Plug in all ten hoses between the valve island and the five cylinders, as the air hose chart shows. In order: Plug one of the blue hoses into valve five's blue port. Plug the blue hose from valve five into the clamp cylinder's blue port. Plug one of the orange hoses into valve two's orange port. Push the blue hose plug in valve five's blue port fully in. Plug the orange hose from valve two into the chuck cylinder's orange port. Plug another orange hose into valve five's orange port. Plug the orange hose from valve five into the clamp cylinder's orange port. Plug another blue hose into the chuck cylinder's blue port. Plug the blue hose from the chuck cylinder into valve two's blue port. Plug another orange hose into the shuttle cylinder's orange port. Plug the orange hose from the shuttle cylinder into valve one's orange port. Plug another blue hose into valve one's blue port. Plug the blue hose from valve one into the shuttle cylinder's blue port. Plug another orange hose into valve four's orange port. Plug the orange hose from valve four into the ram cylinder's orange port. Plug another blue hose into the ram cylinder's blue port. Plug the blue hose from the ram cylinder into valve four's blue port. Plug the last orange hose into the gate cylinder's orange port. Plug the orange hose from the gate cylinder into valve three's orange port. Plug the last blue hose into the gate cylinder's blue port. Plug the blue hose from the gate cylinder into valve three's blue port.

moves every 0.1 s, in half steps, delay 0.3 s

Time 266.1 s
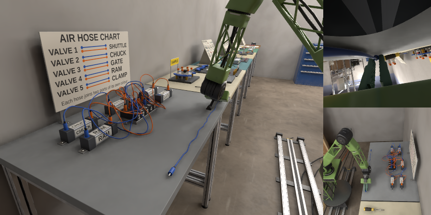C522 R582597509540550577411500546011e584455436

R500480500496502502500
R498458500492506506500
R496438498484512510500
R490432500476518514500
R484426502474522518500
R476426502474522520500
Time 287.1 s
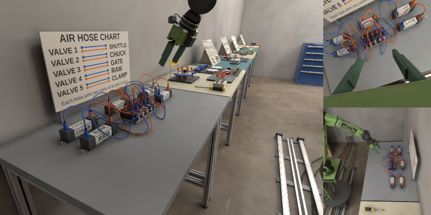C522 R504535440459586529558500581080e622421383

done
